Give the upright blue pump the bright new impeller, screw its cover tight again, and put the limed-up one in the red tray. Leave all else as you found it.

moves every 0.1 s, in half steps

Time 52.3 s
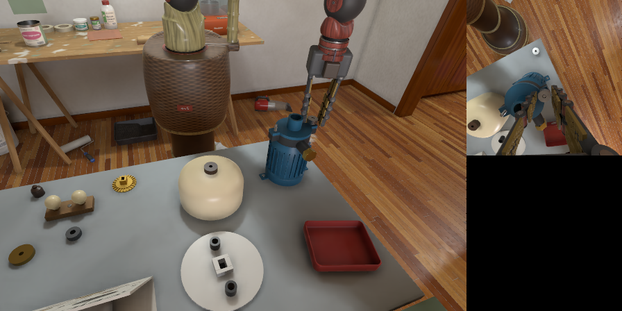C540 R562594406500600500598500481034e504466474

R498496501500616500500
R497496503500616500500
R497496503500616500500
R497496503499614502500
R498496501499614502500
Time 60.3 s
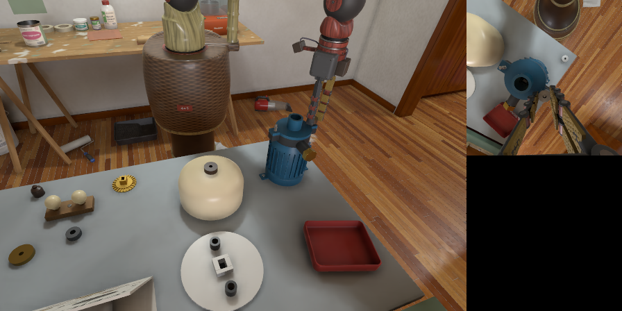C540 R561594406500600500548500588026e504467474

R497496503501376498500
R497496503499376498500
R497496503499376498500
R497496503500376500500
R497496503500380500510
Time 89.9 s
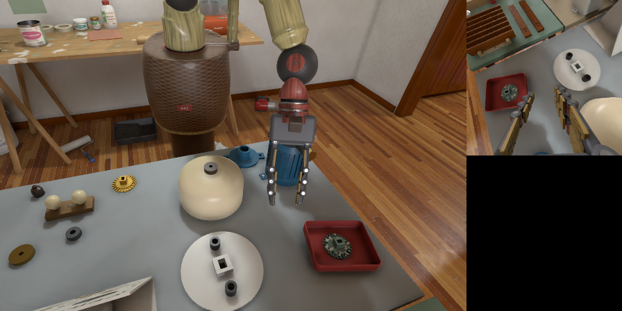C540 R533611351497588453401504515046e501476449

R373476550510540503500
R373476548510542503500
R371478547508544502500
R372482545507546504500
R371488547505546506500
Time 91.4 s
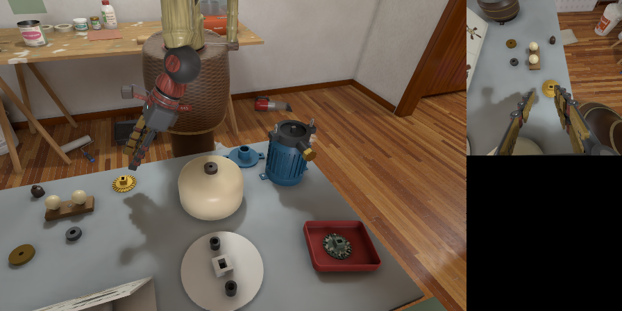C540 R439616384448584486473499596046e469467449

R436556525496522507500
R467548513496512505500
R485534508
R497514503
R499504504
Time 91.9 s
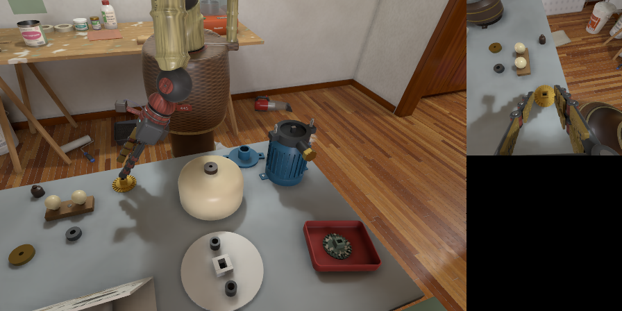C540 R433626387444582488480500598046e466475443

hold
R498498501
hold
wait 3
R493508502500500500488
R487520500
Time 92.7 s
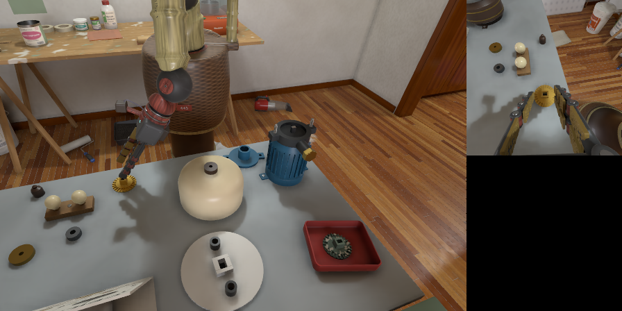C540 R433626386444582488480500598046e466476443

R481534501
R480536498
R484530499
R489518501
R495508503
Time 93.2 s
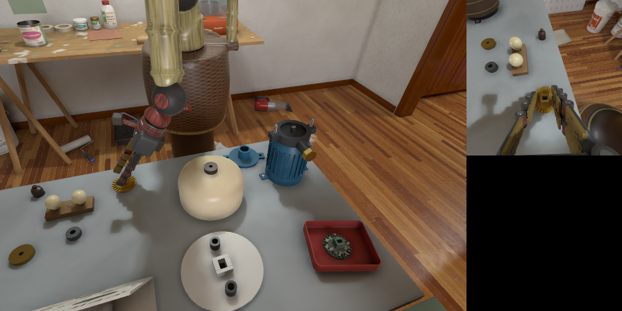C540 R429634386444582489480500598034e464482438

hold
hold
R498496501500500500474
hold
hold
R499498502
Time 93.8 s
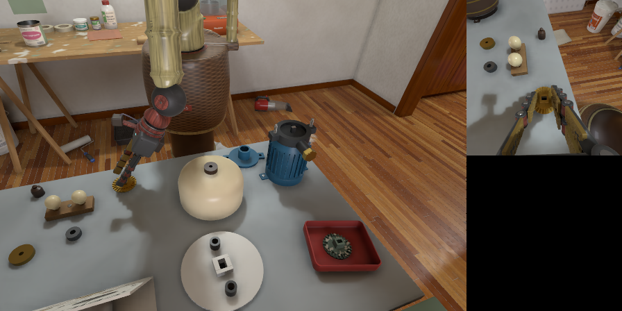C540 R428635386444582489480500598033e464483438

hold
hold
hold
hold
hold
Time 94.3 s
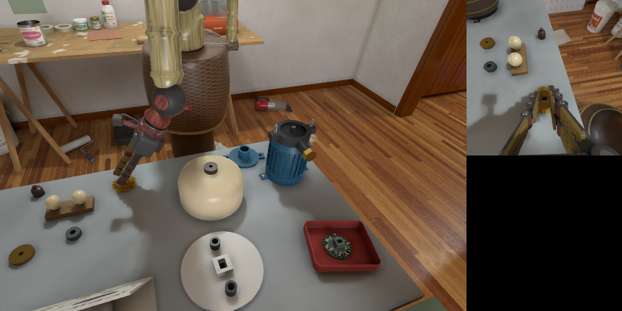C540 R429635386444582489480500598020e464483438

hold
hold
hold
hold
R498486501
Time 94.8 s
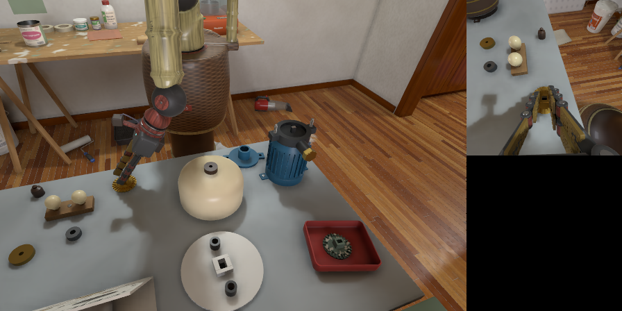C540 R429635386444582489480500598019e464483438

R499468502
R508434502501496496500
R521406506504490495500
R548392508507478492500
R573400513509468490500
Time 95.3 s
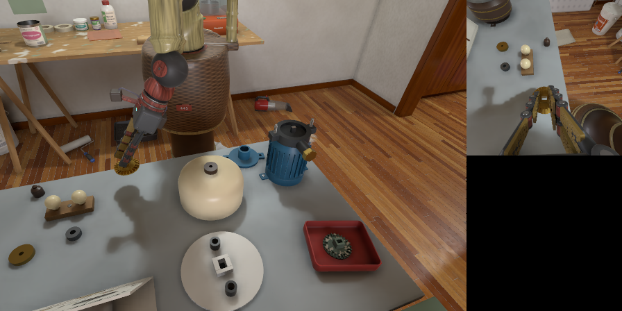C540 R433619387448584486472499596019e465469448

R598420514510460488500
R612440517510454486500
R620452517510450486500
R620454519508448488500
R620454519504446487500
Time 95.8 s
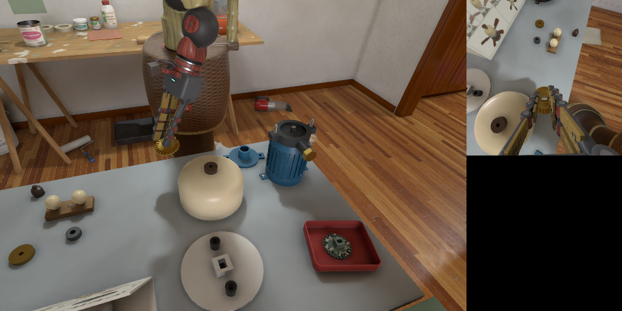C540 R465602391466591474433497574019e473453465

R618454518501442488500
R618454518501442490500
R620454519498442493500
R620456517493442494500
R620454519492442493500
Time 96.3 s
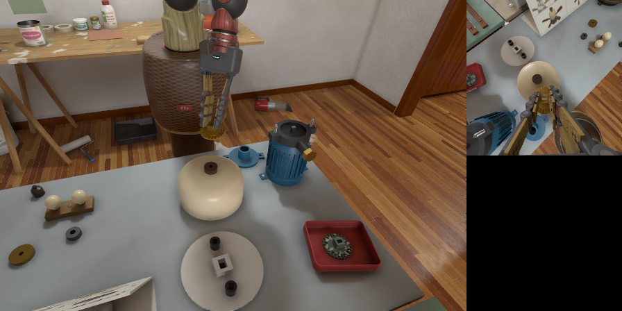C540 R496591395488591460405502532019e478445480

R620456519491444495500
R622456519488446499500
R623466520485448500500
R625476521485450500500
R627486521485454500500
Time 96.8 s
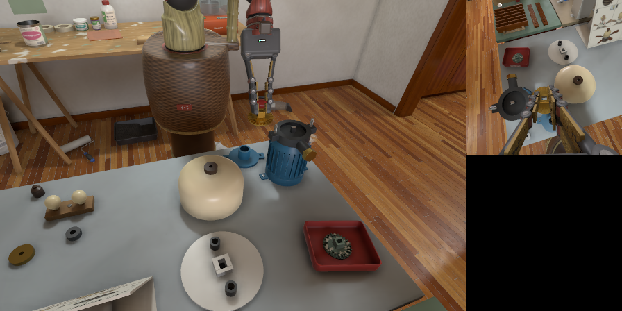C540 R527583399509586449401502487019e483443490

R625490521485458500500
R605504519489468501500
R579518515494480500500
R541526510496490499500
R513524504
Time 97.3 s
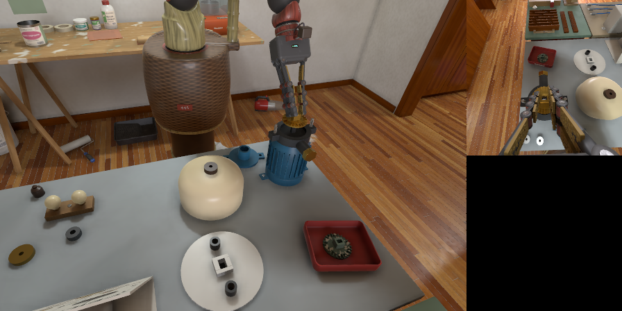C540 R548587402518582446405499468019e491449491

R499512504
R497502503
hold
hold
hold
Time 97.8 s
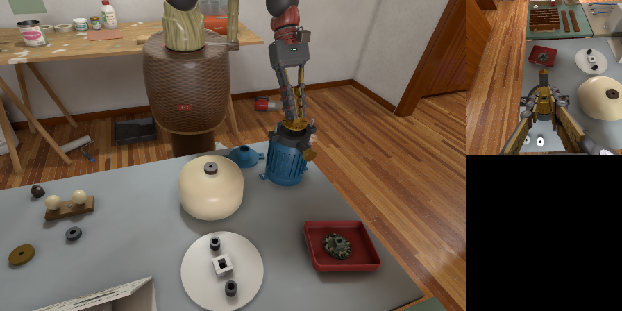C540 R548589403518582446405500468019e491451490

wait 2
R498498501
R498502501501498498500
R498506501
R498508501
R499506502
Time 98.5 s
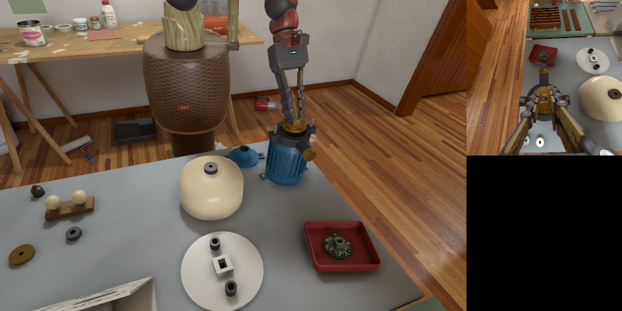C540 R548590402519582447406501467019e491452490

R499508504
R499508504
R497510503
R498510501
R498512501
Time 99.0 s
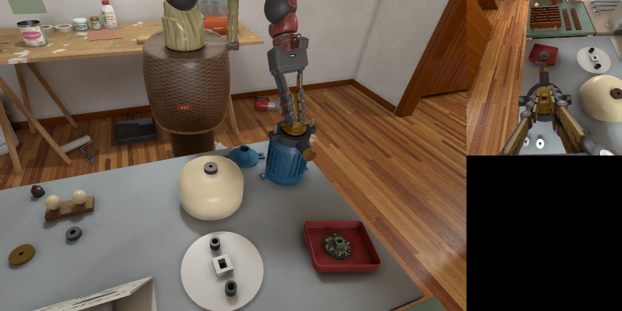C540 R548592402520582446406501467019e491454490

R498516501
R498518501
R498522501
R498524501
R497526503
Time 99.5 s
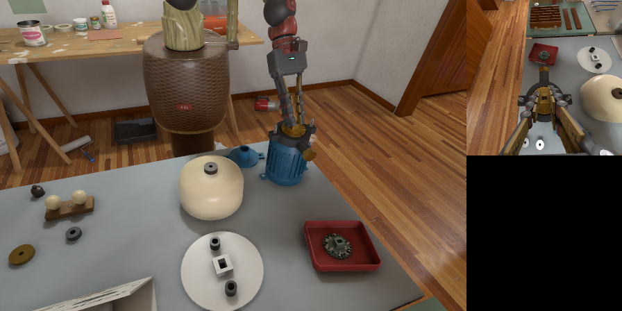C540 R548594402520582446406501467019e492456489

R497526503
R497526503
R497526503
R497530503
R494534505
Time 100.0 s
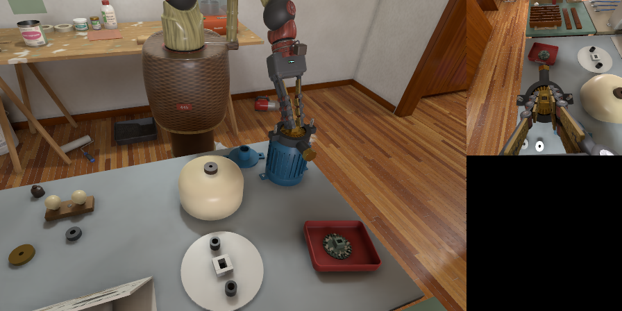C540 R548596403520581445406500467019e492458489

R494536505504500501500
R494542505
R499498498500500500500
hold
hold
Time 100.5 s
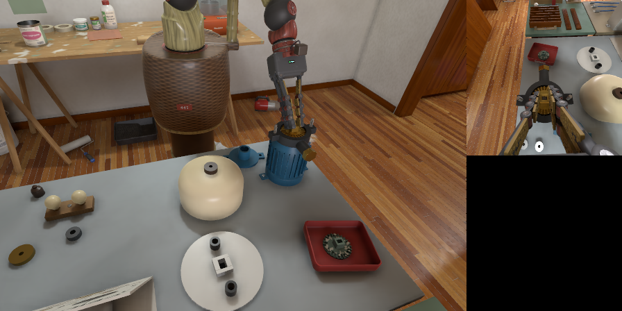C540 R548596403519581445406499467019e492458489

hold
hold
R498496501500500500500
hold
hold
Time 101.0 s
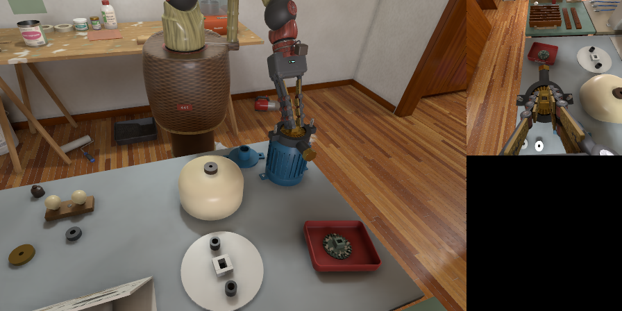C540 R548596403519581445406499467019e492457490

hold
hold
R498496501500500500517
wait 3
R497498503
hold
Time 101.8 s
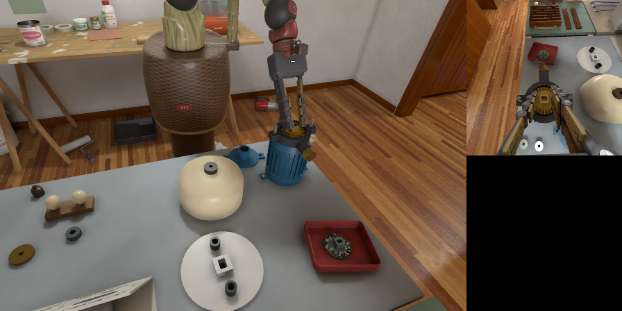C540 R548596402519581445406499467036e492457489

hold
hold
R498494501
R498488501499500498500
R500474500
R498454501
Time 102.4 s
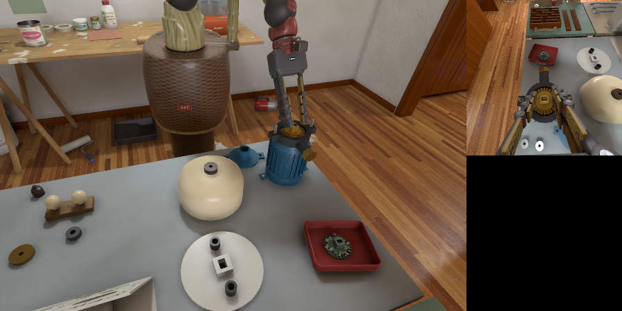C540 R549593402520581445406500467036e491456490

R483444516498502499524
R448450543498508499500
R413468568498512499500
R394490581496516499500
R396524577496518501500
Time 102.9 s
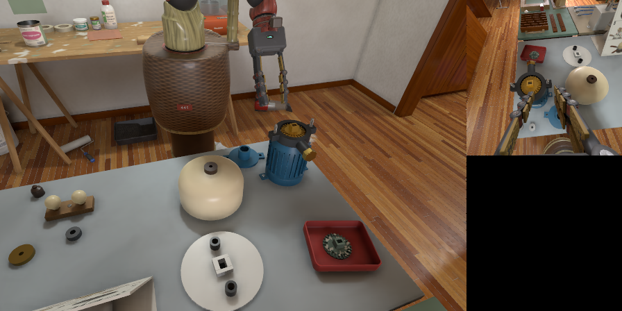C540 R531585416515579441403500475051e478449504

R417570563496518501500
R436606546496518501500
R453628532496516501500
R463626525494512500500
R473614519494508498500
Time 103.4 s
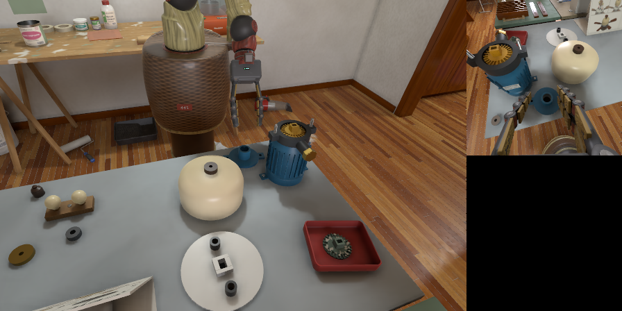C540 R518614425507576436401499488060e476468508

R481590513496506499500
R489558507
R497532503
R499512502
hold
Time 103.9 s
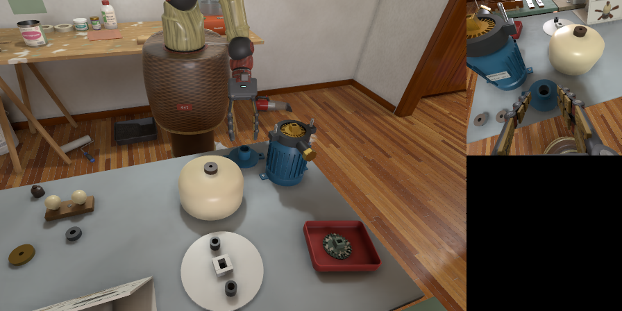C540 R517625426506576435400500490060e480480505

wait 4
R500498500
hold
hold
hold
R498506493500500500494e511506484
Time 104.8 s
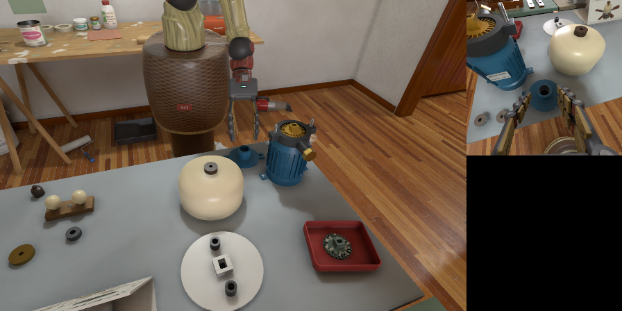C540 R517626426506576435400500490060e480480505

R498518485e521512471
R501530477e529520459
R502534473501500498500e528524456
R500526479e523520463
R500514487e516514475
